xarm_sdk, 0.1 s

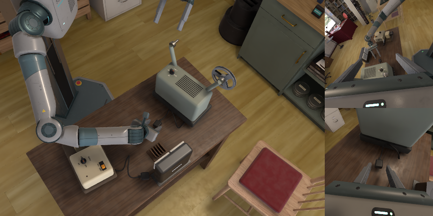R 653 -322 80, 20 62 -76, 95 -31 0, 56. L 615 -2 467, -15 -79 -60, -85 41 -33, 128. Camera 756 -965 1429, -6 49 -87, 97 24 7
right.set_servo_cartesian([653.5, -321.7, 80.1, -179.7, -40.9, 71.5])
right.set_gripper_position(372)
left.set_servo_cartesian([614.7, -1.9, 466.9, -151.0, -46.6, -138.0])
left.set_gripper_position(850)

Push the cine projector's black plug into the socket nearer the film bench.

right.set_servo_cartesian([655.8, -317.4, 72.7, -179.8, -40.8, 71.5])
